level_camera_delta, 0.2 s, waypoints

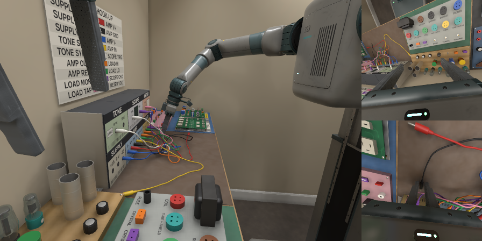R -87 350 959, -31 95 -1, 3 0 -100, 20. L -135 54 237, 0 94 33, -16 33 -93, 128. Base. Camera 367, 1 28 96, 100 -3 0

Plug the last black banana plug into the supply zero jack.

R499502500500500500499 L500499500500500499500 B500500500
